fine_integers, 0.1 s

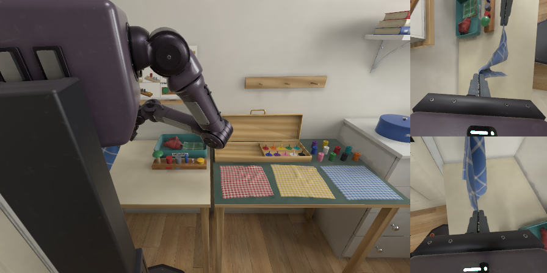R 395 29 1043, 36 55 -75, 90 -41 13, 2. L 467 209 1178, 37 -40 -84, -83 27 -49, 2. Base. Camera -431 -200 1482, 86 -19 -48, -23 -97 -2
39529,2933,104303,-22462,-15271,-9390,177,46746,20882,117772,-16409,24290,-8623,185,0,0,0

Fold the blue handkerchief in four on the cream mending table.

39131,2112,104801,-23173,-16040,-8607,45,46344,21494,116285,-16825,24329,-7861,437,6,13,-2
